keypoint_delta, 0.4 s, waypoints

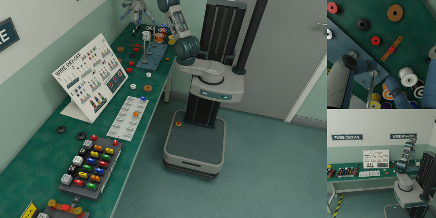R -139 673 1514, -1 100 1, 23 -1 97, 29, tips 0 -24 158, 124 0 138, 0 24 157, -124 0 138. Base. Camera 869, 3 70 71, 100 -5 0

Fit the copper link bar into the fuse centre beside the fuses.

R496503535503500504501500495t500500500i500500500m500500500r500500501 B499500500
